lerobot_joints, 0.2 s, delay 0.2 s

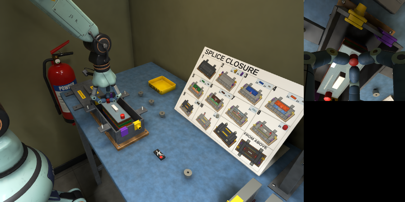R joints -9 9 125 -2 38 10, 354 57 86, 0 0 -100, 100 0 0, 17, tips 0 -17 132, 14 7 132, -14 8 132. Torso joints 259. Base. Camera 121 -600 581, 46 66 -60, 81 -59 -2
{"j1.pos": -8.8, "j2.pos": 8.9, "j3.pos": 125.2, "j4.pos": -1.9, "j5.pos": 37.5, "j6.pos": 10.4, "grip.pos": 12, "thumb_x.pos": 0.0, "thumb_y.pos": -17.4, "thumb_z.pos": 131.6, "index_x.pos": 14.2, "index_y.pos": 7.4, "index_z.pos": 131.7, "middle_x.pos": -13.9, "middle_y.pos": 8.3, "middle_z.pos": 131.9, "t1.pos": 259.0, "forward.pos": 0.0, "left.pos": 0.0, "turn_left.pos": 0.0}

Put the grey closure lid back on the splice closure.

{"j1.pos": -8.9, "j2.pos": 5.0, "j3.pos": 123.2, "j4.pos": -1.7, "j5.pos": 43.4, "j6.pos": 10.3, "grip.pos": 20, "thumb_x.pos": 0.0, "thumb_y.pos": -22.4, "thumb_z.pos": 132.6, "index_x.pos": 20.0, "index_y.pos": 10.6, "index_z.pos": 131.9, "middle_x.pos": -19.0, "middle_y.pos": 10.5, "middle_z.pos": 133.0, "t1.pos": 259.0, "forward.pos": -0.1, "left.pos": -0.1, "turn_left.pos": 0.0}
